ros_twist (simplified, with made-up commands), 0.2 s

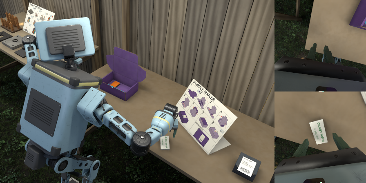R 316 -580 80, 1 0 -100, 51 -86 0, 81. L 404 268 163, 1 0 -100, 0 -100 0, 25. Base. Camera -751 -1020 1324, 66 42 -62, 56 -83 4

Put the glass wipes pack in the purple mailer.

right_twist: {linear: {x: -0.018, y: 0.010, z: -0.135}, angular: {x: -0.01, y: 0.04, z: 0.09}}
right_gripper: {position: 0.081}
left_twist: {linear: {x: 0.000, y: 0.000, z: 0.000}, angular: {x: 0.00, y: 0.00, z: 0.00}}
left_gripper: {position: 0.025}
cmd_vel: {linear: {x: 0.000, y: 0.000}, angular: {z: 0.00}}
